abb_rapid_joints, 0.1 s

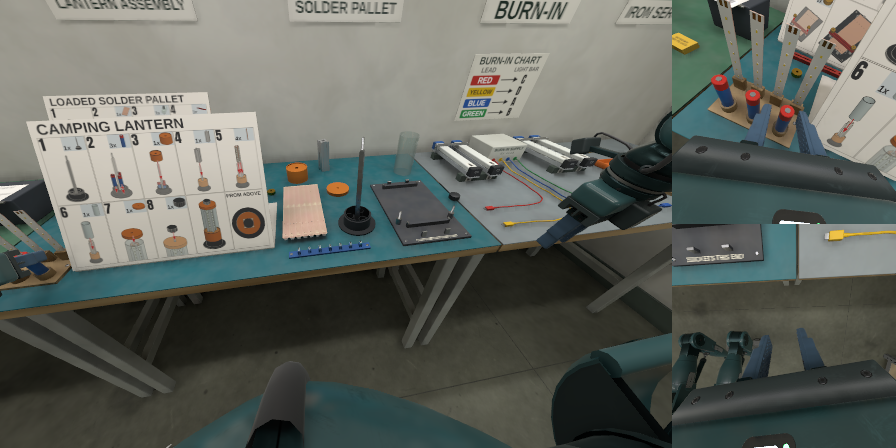R joints 136 100 -113 117 -87 103 9, 331 -458 891, 17 4 -98, 17 -99 -1, 36. L joints 118 98 -126 112 -143 37 56, 496 525 841, 83 22 -50, 26 -97 0, 36. Torso joints 232. Base. Camera 113 -15 1170, 75 -14 -64, -18 -98 0
T_ROB_R: MoveAbsJ [136.4,100.4,-113.2,117.0,-87.4,103.4,8.9], vmax, fine, tool0;
T_ROB_R: g_MoveTo 35.8;
T_ROB_L: MoveAbsJ [117.6,98.2,-126.2,111.9,-143.3,36.9,56.3], vmax, fine, tool0;
T_ROB_L: g_MoveTo 35.7;
Set_torso [232.1];
Set_base [0.0,0.0,0.0];

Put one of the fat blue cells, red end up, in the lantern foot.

T_ROB_L: g_MoveTo 12.7;
Set_base [0.2,0.1,0.0];
